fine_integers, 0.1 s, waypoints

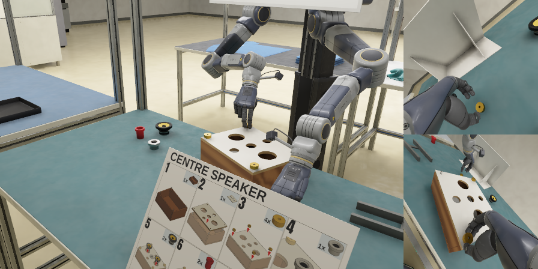R 349 158 935, -1 0 -100, 73 68 -1, 19, tips 13 29 124, 24 63 125, 6 62 125, -10 42 56, -22 42 51. L 543 594 877, 0 0 -100, -91 -42 0, 38, tips 15 -20 125, 24 -73 126, 6 -73 125, -10 -40 66, -21 -39 59. Base. Camera 1067 1165 1433, -42 -81 -41, -89 46 1
34885,15811,93459,-12450,-28738,61,1850,1308,2883,12383,2373,6285,12458,623,6180,12481,-1037,4207,5622,-2185,4156,5101,54317,59439,87667,26451,-16949,-6,3786,1531,-2017,12454,2370,-7284,12568,634,-7323,12516,-982,-4016,6599,-2149,-3879,5942,0,0,0

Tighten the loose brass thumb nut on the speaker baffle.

34913,15989,93456,-21023,-23346,31,427,1653,4507,11904,2277,5736,12278,562,5484,12208,-1059,4230,5597,-2145,4154,5094,54305,59471,87643,26447,-16953,0,3786,1531,-2017,12454,2370,-7284,12568,634,-7323,12516,-982,-4016,6599,-2149,-3879,5942,4,16,4
